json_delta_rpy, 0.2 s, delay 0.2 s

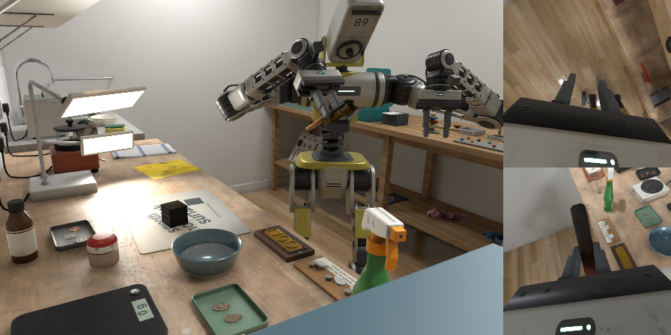R 590 -107 1183, 72 29 -63, 37 -93 0, 24. L 385 222 1094, 34 -6 -94, -18 -98 0, 42. Base. Camera 1531 -253 1324, -96 -5 -29, -5 100 0

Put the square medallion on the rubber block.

{"right": {"grip": 0.00}, "base": {"forward": 53.8, "left": 0.0, "turn_left": 0.0}}
